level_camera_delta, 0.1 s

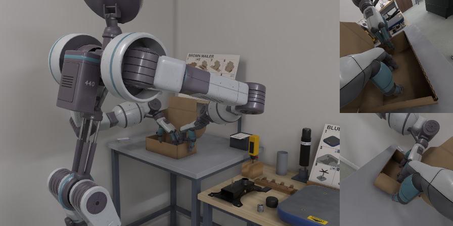R 93 584 1867, -5 100 8, -72 -9 69, 17, tips 22 34 153, 22 88 155, 9 54 88. L -14 614 1984, 0 100 -1, -84 1 54, 62, tips 22 -17 153, 31 -100 155, 6 -100 154. Base. Camera 637, 0 21 98, 100 0 0

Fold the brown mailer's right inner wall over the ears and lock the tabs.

R501507499497500499496t500503500i500499500m500500505 L499521500500501501502t498501501i500496500m500500500 B500500500
